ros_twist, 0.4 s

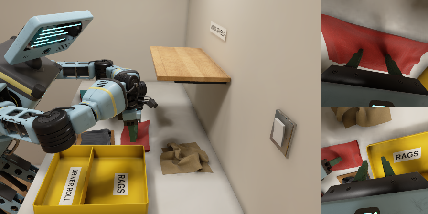R 557 -232 117, 13 1 -99, 0 -100 -1, 39. L 573 -25 20, 0 1 -100, -5 -100 -1, 64. Base. Camera 533 -1202 661, 12 91 -40, 99 -10 5

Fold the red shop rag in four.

right_twist: {linear: {x: 0.000, y: 0.000, z: 0.000}, angular: {x: 0.00, y: 0.00, z: 0.00}}
right_gripper: {position: 0.039}
left_twist: {linear: {x: 0.002, y: 0.001, z: -0.020}, angular: {x: 0.00, y: 0.00, z: 0.00}}
left_gripper: {position: 0.064}
cmd_vel: {linear: {x: 0.000, y: 0.000}, angular: {z: 0.000}}
